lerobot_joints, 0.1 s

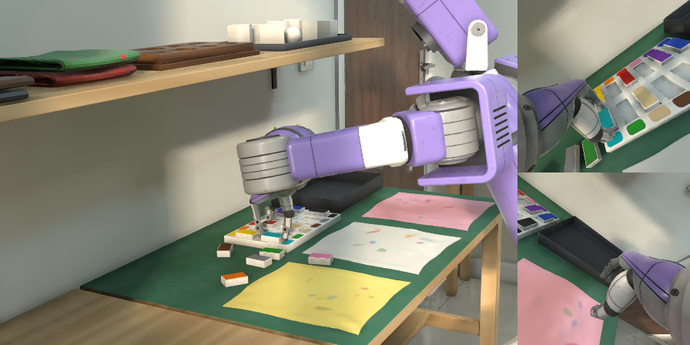R joints 138 99 -107 128 -112 57 -148, 434 -372 87, 0 0 -100, 100 5 0, 61, tips 15 9 125, 24 85 125, 6 85 125, -10 40 66. L joints 115 46 -95 124 41 -80 87, 505 109 31, -1 0 -100, -100 -5 1, 26, tips 15 -18 124, 15 -74 125, 6 -45 63, -10 -42 56. Torso joints 317. Base. Camera -378 1435 544, 55 -80 -23, -83 -56 -3
{"right_j1.pos": 138.4, "right_j2.pos": 99.5, "right_j3.pos": -107.2, "right_j4.pos": 127.8, "right_j5.pos": -111.9, "right_j6.pos": 56.8, "right_j7.pos": -148.4, "right_grip.pos": 63, "right_thumb_x.pos": 15.1, "right_thumb_y.pos": 9.0, "right_thumb_z.pos": 124.6, "right_index_x.pos": 23.6, "right_index_y.pos": 84.8, "right_index_z.pos": 125.0, "right_middle_x.pos": 6.5, "right_middle_y.pos": 85.0, "right_middle_z.pos": 125.1, "right_ring_x.pos": -9.8, "right_ring_y.pos": 40.0, "right_ring_z.pos": 66.1, "left_j1.pos": 114.7, "left_j2.pos": 45.6, "left_j3.pos": -95.0, "left_j4.pos": 124.1, "left_j5.pos": 41.5, "left_j6.pos": -80.5, "left_j7.pos": 87.4, "left_grip.pos": 27, "left_thumb_x.pos": 14.8, "left_thumb_y.pos": -18.3, "left_thumb_z.pos": 124.1, "left_index_x.pos": 14.9, "left_index_y.pos": -74.3, "left_index_z.pos": 125.1, "left_middle_x.pos": 6.2, "left_middle_y.pos": -44.7, "left_middle_z.pos": 62.7, "left_ring_x.pos": -10.0, "left_ring_y.pos": -42.3, "left_ring_z.pos": 56.0, "t1.pos": 316.6, "forward.pos": 0.0, "left.pos": 0.0, "turn_left.pos": 0.0}

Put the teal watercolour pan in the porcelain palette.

{"right_j1.pos": 138.4, "right_j2.pos": 99.5, "right_j3.pos": -107.2, "right_j4.pos": 127.8, "right_j5.pos": -111.9, "right_j6.pos": 56.8, "right_j7.pos": -148.4, "right_grip.pos": 64, "right_thumb_x.pos": 15.3, "right_thumb_y.pos": 8.3, "right_thumb_z.pos": 124.6, "right_index_x.pos": 23.6, "right_index_y.pos": 85.0, "right_index_z.pos": 125.0, "right_middle_x.pos": 6.4, "right_middle_y.pos": 84.7, "right_middle_z.pos": 125.2, "right_ring_x.pos": -9.9, "right_ring_y.pos": 40.1, "right_ring_z.pos": 65.4, "left_j1.pos": 114.7, "left_j2.pos": 45.6, "left_j3.pos": -95.0, "left_j4.pos": 124.1, "left_j5.pos": 41.5, "left_j6.pos": -80.5, "left_j7.pos": 87.5, "left_grip.pos": 29, "left_thumb_x.pos": 14.9, "left_thumb_y.pos": -16.4, "left_thumb_z.pos": 124.1, "left_index_x.pos": 15.0, "left_index_y.pos": -76.1, "left_index_z.pos": 125.2, "left_middle_x.pos": 6.2, "left_middle_y.pos": -44.7, "left_middle_z.pos": 62.7, "left_ring_x.pos": -10.0, "left_ring_y.pos": -42.4, "left_ring_z.pos": 55.9, "t1.pos": 316.6, "forward.pos": 0.0, "left.pos": 0.0, "turn_left.pos": 0.0}
